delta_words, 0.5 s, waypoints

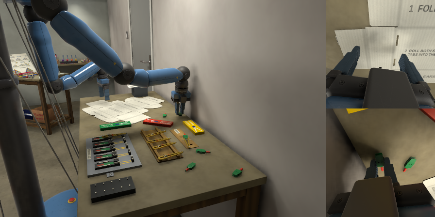R 84 408 1181, -6 98 19, -96 0 -28, 19. L -395 383 1435, 0 100 0, 55 0 -84, 94. Base. Camera 441, 0 31 95, 100 2 0

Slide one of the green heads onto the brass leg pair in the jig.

R left 60 up 30 near 40 tipnear 1 ccw 13 tipright 1 close 10 L right 0 B500499500
